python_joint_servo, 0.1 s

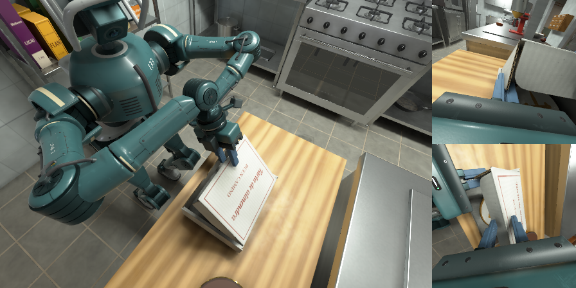R joints 108 25 -84 102 -96 94 -14, 489 -57 988, 43 0 -90, 90 0 43, 32. L joints 105 17 -118 122 -164 94 119, 514 36 918, 98 0 -20, 0 -100 0, 2. Torso joints 254. Base. Camera 589 -324 1458, -27 51 -82, 85 53 5
right.servo_j([1.882, 0.439, -1.468, 1.773, -1.677, 1.638, -0.248])
right.gripper.move(0.032)
left.servo_j([1.832, 0.295, -2.058, 2.130, -2.862, 1.649, 2.077])
left.gripper.move(0.002)
torso.move(0.254)
base.move(0.000, 0.000, 0.000)

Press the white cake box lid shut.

right.servo_j([1.873, 0.451, -1.492, 1.815, -1.764, 1.598, -0.213])
right.gripper.move(0.021)
left.servo_j([1.834, 0.293, -2.056, 2.132, -2.866, 1.654, 2.078])
left.gripper.move(0.003)
